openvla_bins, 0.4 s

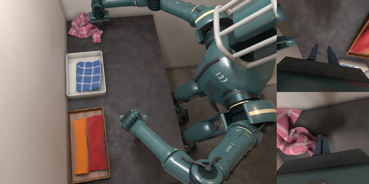R -231 -397 1305, -9 31 95, 97 -17 15, 3. L -12 131 952, 7 14 99, -100 2 6, 31. Camera 1063, 6 -42 -91

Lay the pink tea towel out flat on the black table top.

133 121 108 125 126 120 0 128 128 128 128 128 128 71
